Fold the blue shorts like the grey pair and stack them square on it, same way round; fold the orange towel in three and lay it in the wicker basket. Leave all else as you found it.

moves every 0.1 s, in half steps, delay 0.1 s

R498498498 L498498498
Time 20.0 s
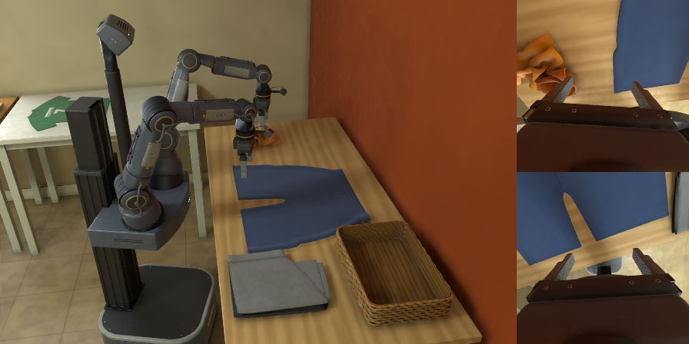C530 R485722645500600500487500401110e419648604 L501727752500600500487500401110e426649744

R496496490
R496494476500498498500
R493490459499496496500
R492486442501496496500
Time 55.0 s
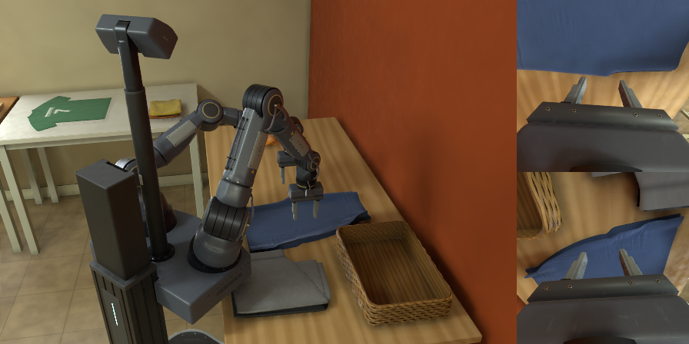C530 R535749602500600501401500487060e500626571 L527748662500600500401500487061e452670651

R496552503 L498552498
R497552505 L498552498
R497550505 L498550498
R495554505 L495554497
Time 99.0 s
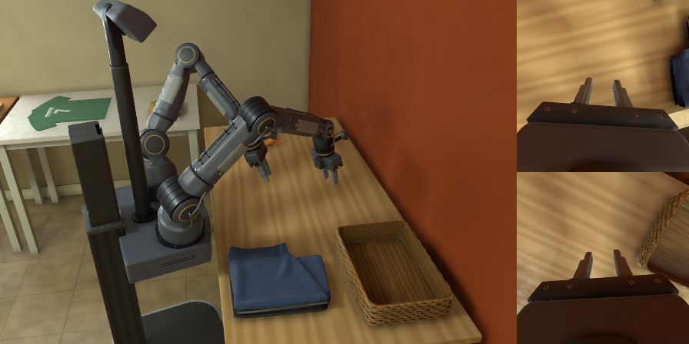C530 R560728637521597515558500419039e496638579 L503733652536593492479500402039e433630695

B524572535
B525573535
B523571534
B523570534
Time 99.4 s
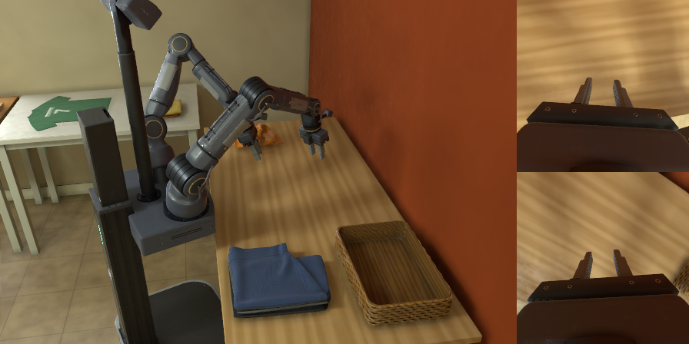C530 R553728685519597517566500425039e495638620 L495733694537593496489500401039e421630729

B522567533
B522565531
B521561529
B520559528
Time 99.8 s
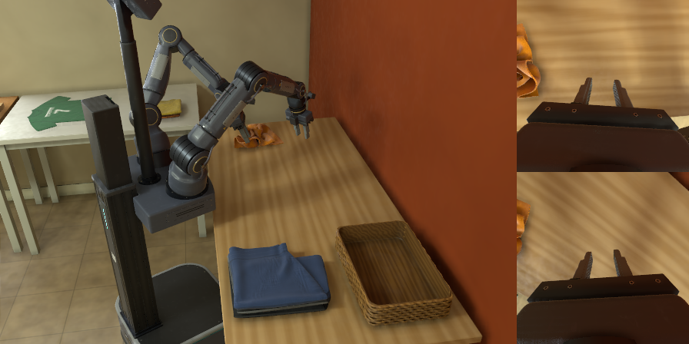C530 R541728729518597519573500432039e490638659 L483733732537593499499500400039e406630760

B518553526
B517548524
B516545522
B514540519
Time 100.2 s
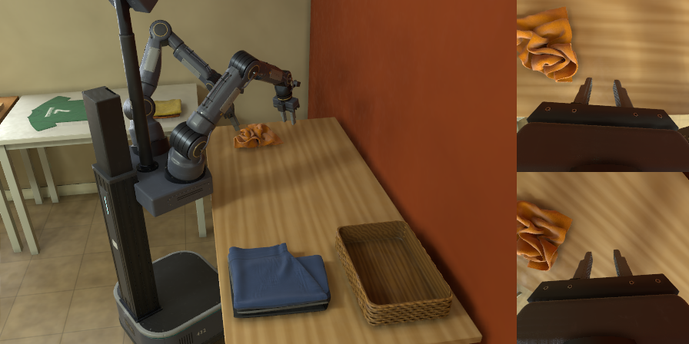C530 R529728763516597520578500438039e483638690 L470733762537593502506500400039e392630784

B512535517
B510528514
B508521510
B506516508
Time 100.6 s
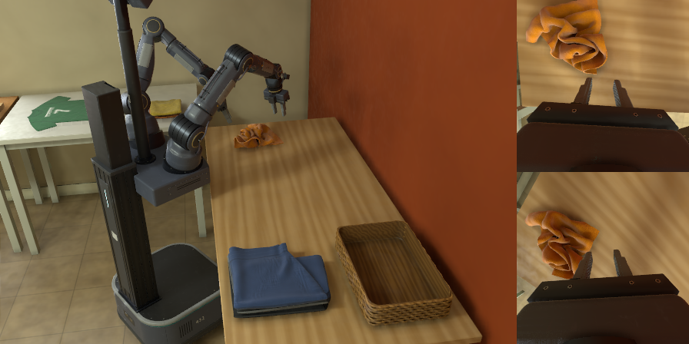C530 R520728785515597521581500442039e478638709 L461733781537593504511500401039e382630799

B504510505
hold
hold
hold
